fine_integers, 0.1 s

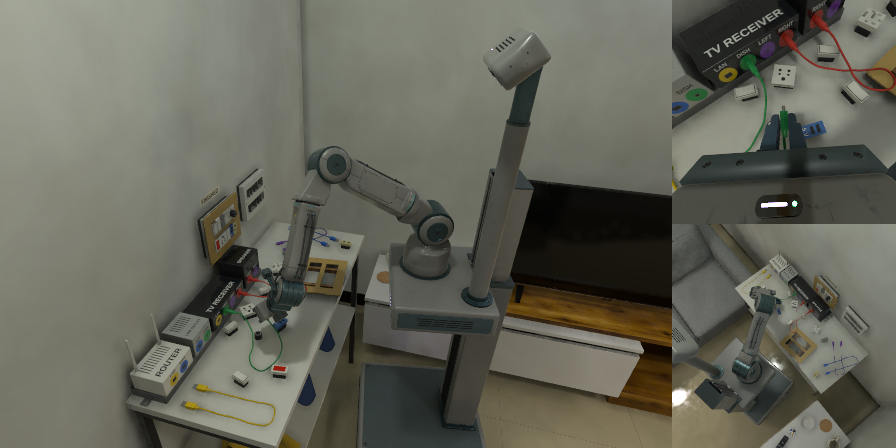R 554 195 85, 46 -42 -78, -67 -74 0, 11. Camera 262 1116 961, 7 -86 -51, -100 -9 1
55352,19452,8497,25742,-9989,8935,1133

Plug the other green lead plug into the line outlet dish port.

57812,22120,8461,26998,-7943,9329,50
